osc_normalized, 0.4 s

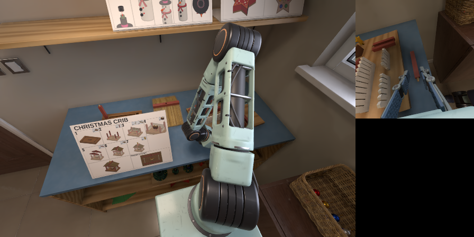R 323 -219 62, 4 -71 -71, -100 -5 0, 34. Base. Head -14 51. Camera -7 117 769, 61 -15 -78, -24 -97 0

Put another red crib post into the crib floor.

[-0.004, -0.106, -0.164, 0.000, 0.000, 0.000, 0.50, 0.000, 0.000, 0.000, 0.000, 0.000]
